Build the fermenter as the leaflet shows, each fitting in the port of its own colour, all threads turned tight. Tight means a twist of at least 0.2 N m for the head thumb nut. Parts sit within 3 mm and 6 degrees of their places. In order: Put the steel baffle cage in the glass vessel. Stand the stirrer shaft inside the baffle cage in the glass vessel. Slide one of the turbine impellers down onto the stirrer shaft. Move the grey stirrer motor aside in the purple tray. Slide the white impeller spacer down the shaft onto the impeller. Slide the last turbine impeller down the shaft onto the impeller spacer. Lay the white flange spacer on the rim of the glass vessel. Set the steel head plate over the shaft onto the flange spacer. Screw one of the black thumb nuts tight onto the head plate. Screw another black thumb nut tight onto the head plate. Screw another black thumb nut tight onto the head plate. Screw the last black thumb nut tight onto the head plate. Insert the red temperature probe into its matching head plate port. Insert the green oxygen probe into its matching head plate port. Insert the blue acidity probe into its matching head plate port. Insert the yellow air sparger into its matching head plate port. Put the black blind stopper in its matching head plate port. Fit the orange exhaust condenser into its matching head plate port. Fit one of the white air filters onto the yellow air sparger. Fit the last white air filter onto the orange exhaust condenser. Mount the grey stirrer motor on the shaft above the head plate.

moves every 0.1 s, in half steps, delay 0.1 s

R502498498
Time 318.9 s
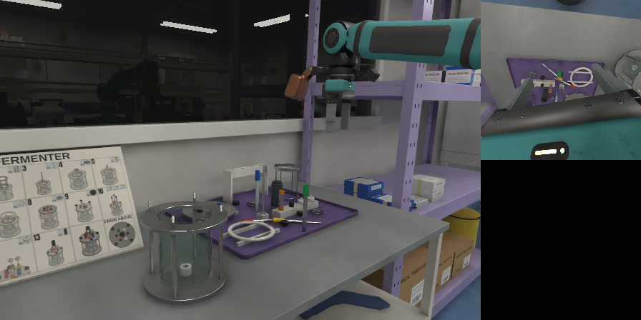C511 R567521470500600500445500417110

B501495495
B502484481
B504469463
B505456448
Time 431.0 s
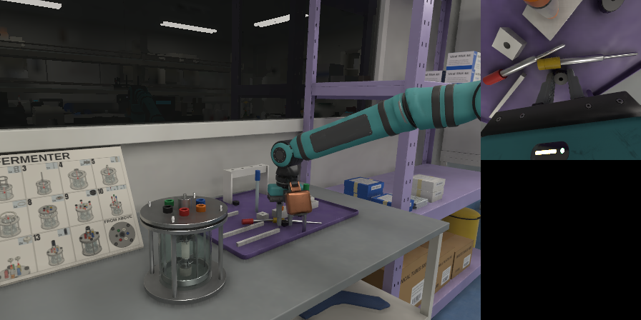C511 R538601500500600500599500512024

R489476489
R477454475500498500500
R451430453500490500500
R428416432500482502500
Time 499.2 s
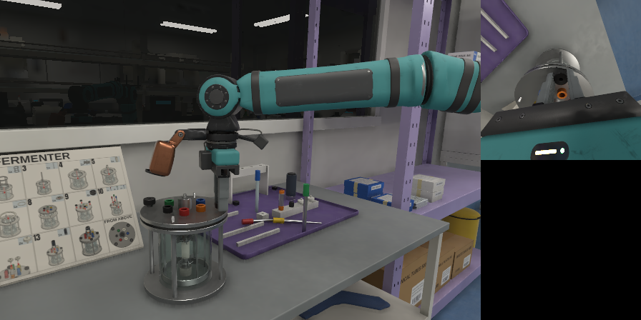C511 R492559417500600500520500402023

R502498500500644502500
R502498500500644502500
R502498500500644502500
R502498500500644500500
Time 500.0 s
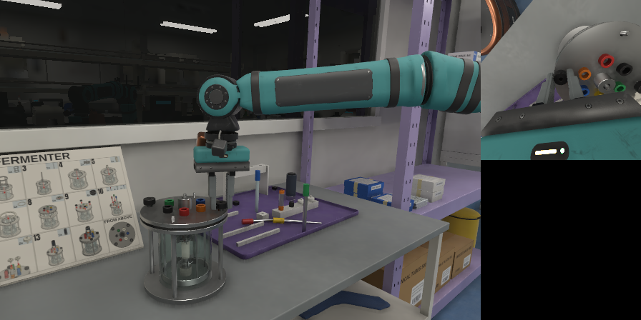C511 R492559417500600500401500485023

R504498500500644500500
R504498500500644500500
R504498500500644500500
R504498500500644500500
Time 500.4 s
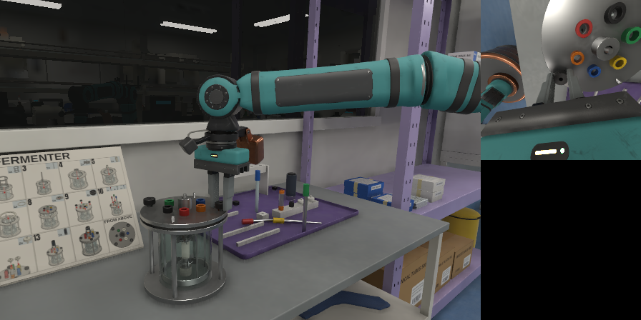C511 R492559417500600500421500561023

R504498500500640500500
R504498500500606500500
R504498500500562500500
R504498500500526500500
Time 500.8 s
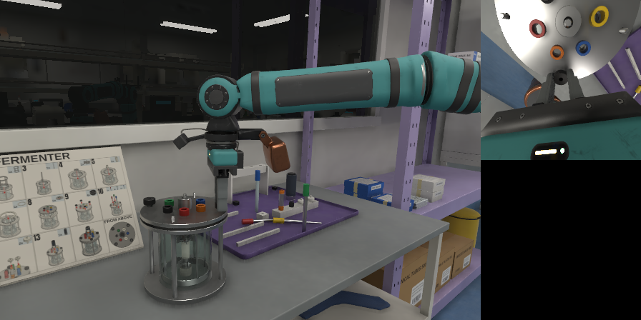C511 R492559417500600500486500599023

hold
hold
hold
R504496500500492500510
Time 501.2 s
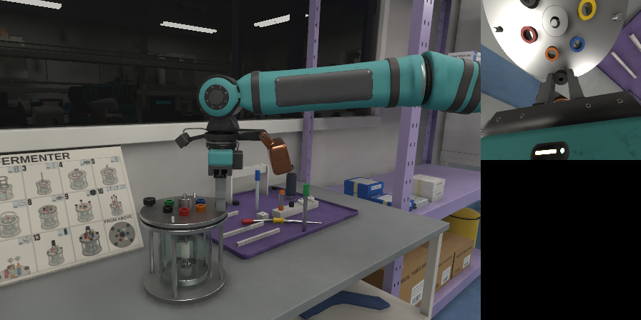C511 R492559417500600500497500600023

R504496500500478500500
R504496500500440500500
R502496500500402500500
R502496500500374500500
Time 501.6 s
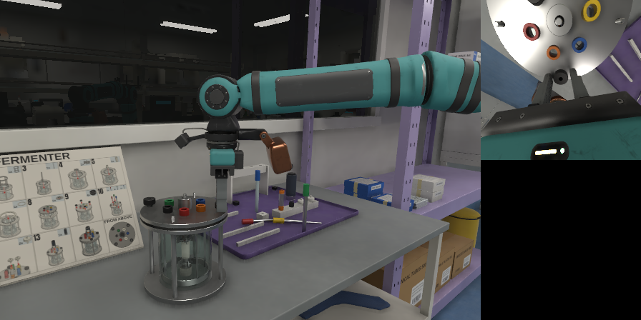C511 R492559417500600500486500599033

R502498500500364500500
R504498500502360502500
R504498500502358502500
R504496500502358502500
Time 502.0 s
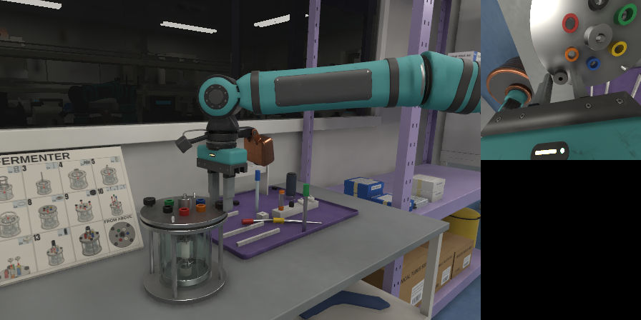C511 R492559417500600500424500564033

R502496500500358500500
R502496500500358500500
R502496500500358500500
R504496500500358502500
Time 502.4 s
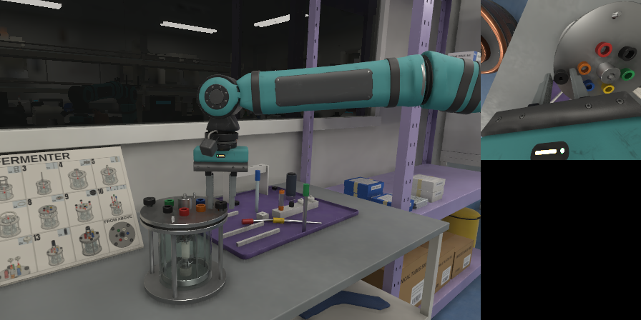C511 R492559417500600500401500490033

R504498500500358502500
R504498500500358502500
R502498500500358500500
R502496500500358500500
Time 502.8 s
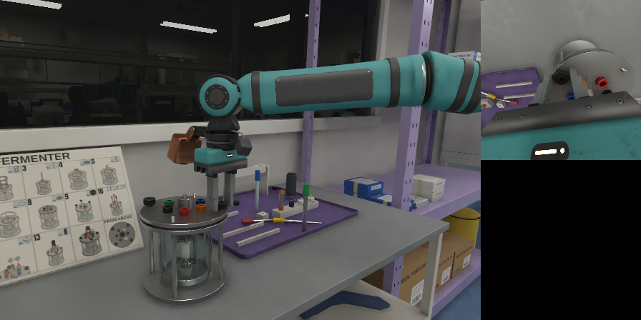C511 R492559417500600500439500421033

R502496500500358500500
R502496500500358500500
R504496500500358500500
R504498500500358500500
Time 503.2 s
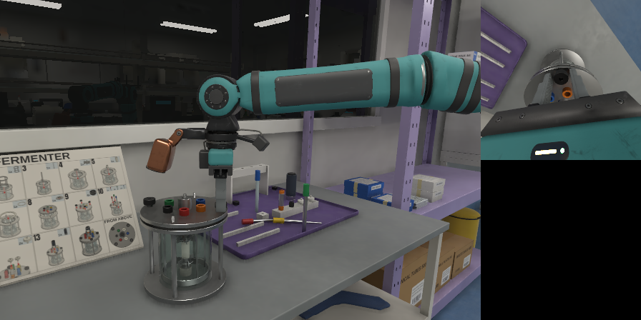C511 R492559417500600500514500401033

R504498500500358500500
R502498500500358500500
R502496500500358500500
R502496500500362500500
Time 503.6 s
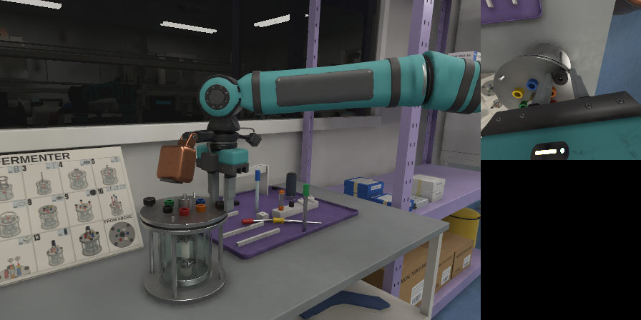C511 R492559417500600501581501442033

R502496500500392500500
R502498500500428498466
R502498500500470498500
R502498500500502500500
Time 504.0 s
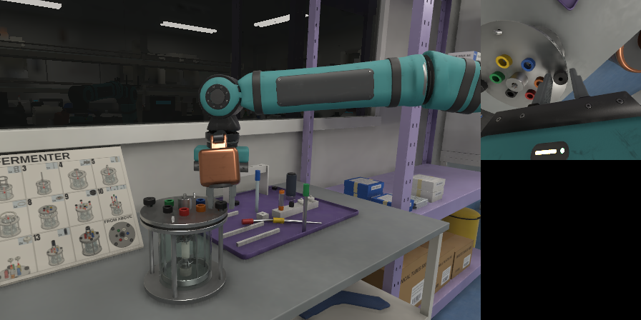C511 R492559417499600500600501503026

R504498500500550500500
R504498500500592500500
R504498500500624500500
R504498500498636500500
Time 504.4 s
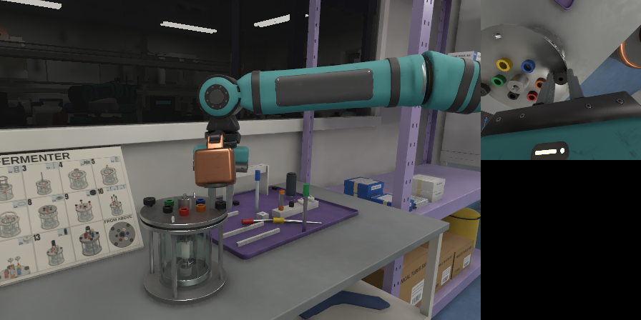C511 R492559417500600500599500486023

R504498500498640500500
R502498500498642500500
R502498500500642500500
R502498500500642502500
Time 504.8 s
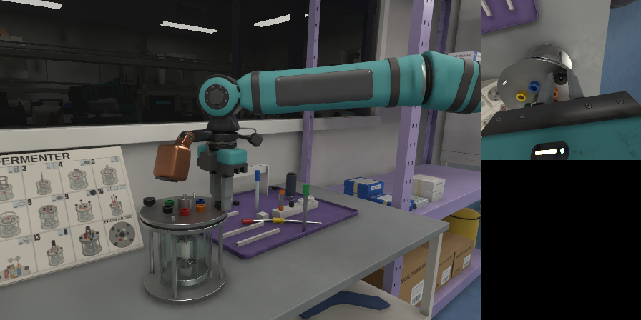C511 R492559417500600500560500420023

R502498500500642502500
R502498500500642502500
R502498500500642502500
R502498500500642502500
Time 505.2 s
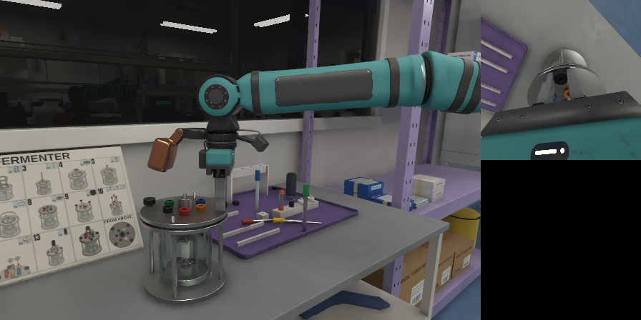C511 R492559417500600500484500401023

R502498500500642502500
R502498500500642502500
R502498500500642500500
R502498500500618500500
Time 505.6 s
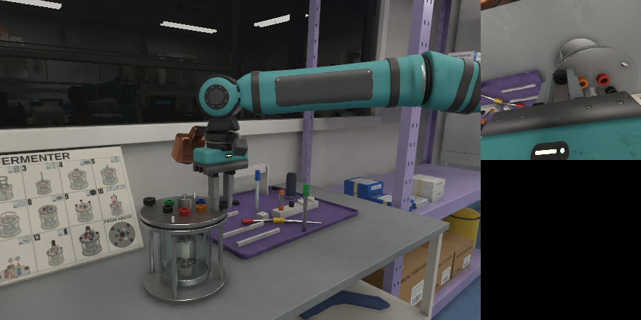C511 R492559417500600500418500442023

R502498500500576500500
hold
hold
hold
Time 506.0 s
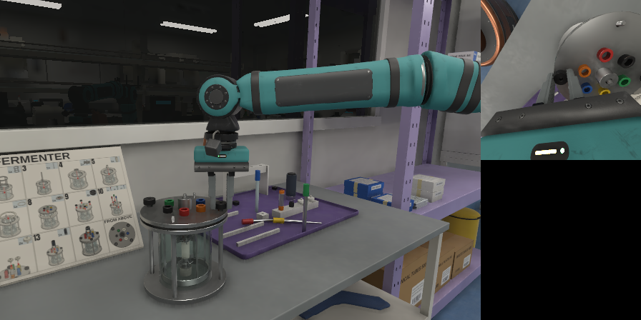C511 R492559417500600500401500490023

hold
R504498500500520500500
R504498500500540500500
R504498500500554500500
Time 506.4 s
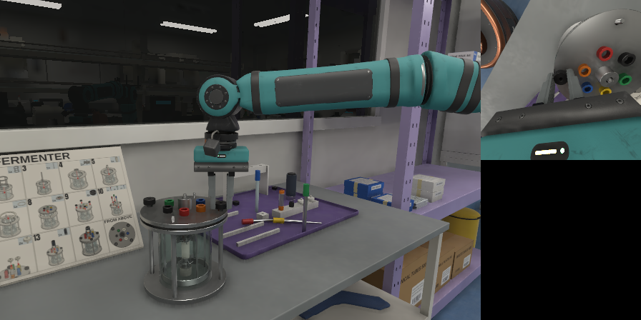C511 R492559417500600500400500493023

R504498500500556500500
R504498500500542500500
hold
R504498500500512500500
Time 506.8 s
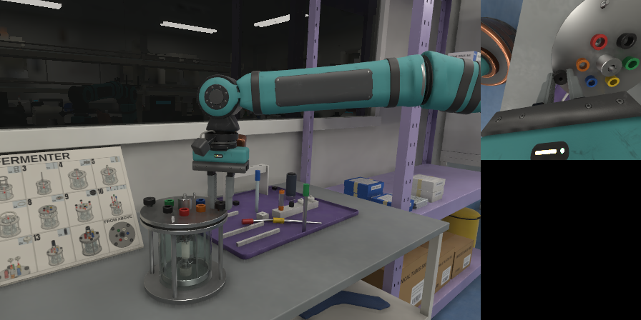C511 R492559417500600500402500521023

hold
hold
hold
R502496500500500500500
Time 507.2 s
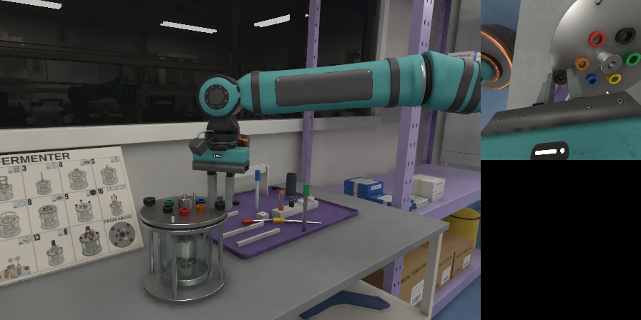C511 R492559417500600500403500525023

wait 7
R502498500500500500511
hold
hold
R504496500
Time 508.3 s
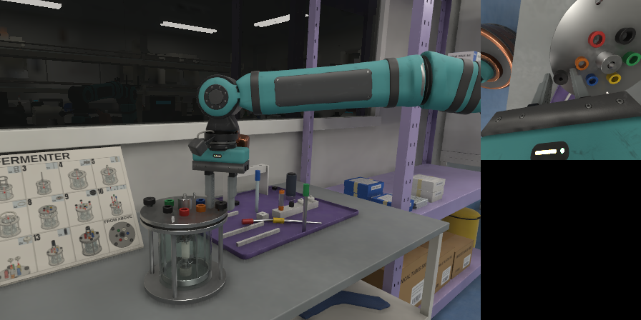C511 R492559417500600500403500525034

R504490502
R504468508500502502500
R505446522500498502500
R508434562500484502500
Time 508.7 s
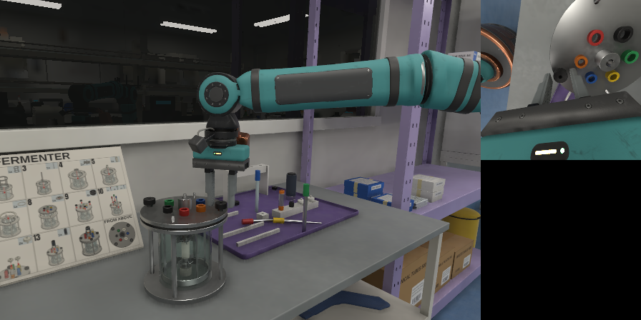C511 R492557418500600500403500525034

R508438602498462500500
R510464632498434500500
R510488644496408498500
R512510642496392500500
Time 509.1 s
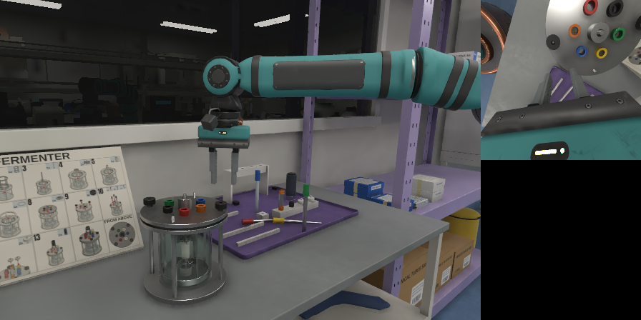C511 R493548433500600498400500502034

R512522640496384498500
R512530638496382498500
R512534636496380498503
R512538636496380496500
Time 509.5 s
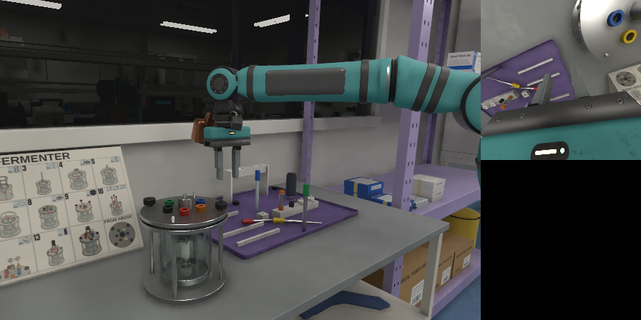C511 R494552456503600496419500441034

R512536636498380496500
R512538638500382496500
R514536637500382494500
R512536640500382494500
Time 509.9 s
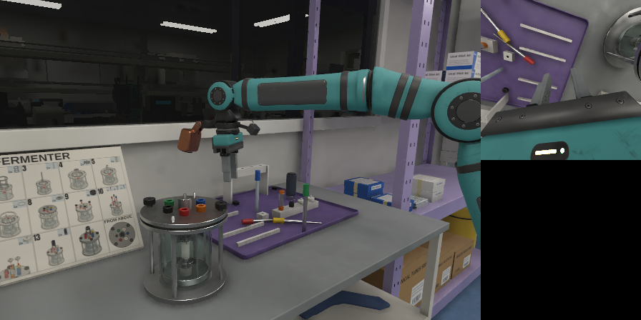C511 R496559478507600498473500404037

R512536638502380494503
R510538640502380494500
R510538640504380494500
R510538640504380496500
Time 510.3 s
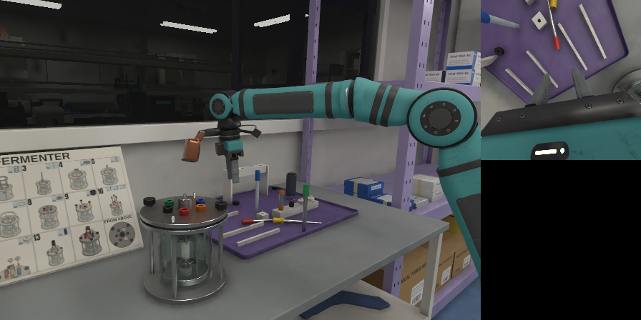C511 R497565501510599504539500408040

R508538638506382496500
R508540638506382496500
R506544636508382498500
R506552636508388498500
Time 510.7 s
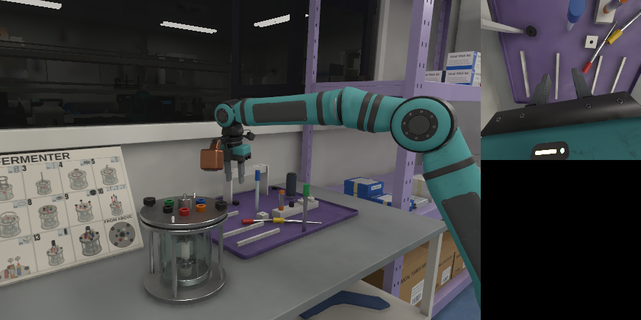C511 R498572523507599512588500452040

R508560632506400500500
R507566616506424500500
R506566594504450500500
R504556560
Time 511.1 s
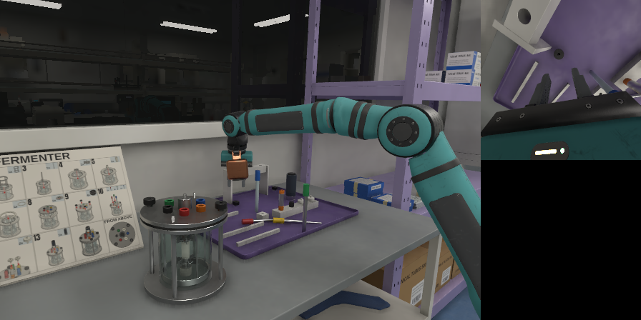C511 R498582544499599516600500504040

R502544534
R501526514
R502512506
hold
